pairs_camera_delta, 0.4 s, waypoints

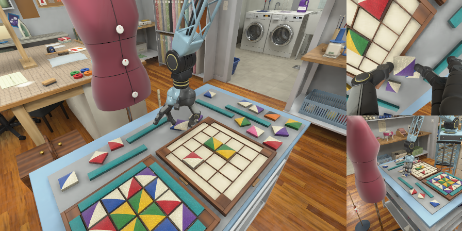R 37 28 777, 4 81 58, -96 -12 24, 52, tips 0 -40 176, 30 111 167, 0 36 178, -30 114 166. Base. Camera 563, -5 -81 -58

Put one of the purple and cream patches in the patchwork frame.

position x=-3 y=+36 z=-48 rotation rx=-1.4 ry=-21.1 rz=-15.1 grip=-15 thumb thumb_x=+0 thumb_y=+3 thumb_z=-1 index index_x=+0 index_y=+0 index_z=+0 middle middle_x=+0 middle_y=-5 middle_z=+0 ring ring_x=+0 ring_y=+0 ring_z=+0 | base forward=+0 left=+0 turn_left=+0.0
